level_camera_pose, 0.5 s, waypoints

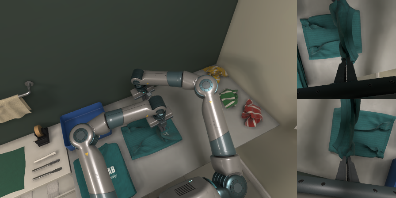R -43 922 671, 13 99 6, -90 15 -42, 4. L 47 911 482, 13 99 6, 90 -14 42, 4. Base. Camera 1119, -3 79 61, 100 4 0
R489730418513599506410515458004 L512728371513599506590486542004 B500500500

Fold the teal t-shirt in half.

R490730418512599506410514458000 L513728371512599506590486542000
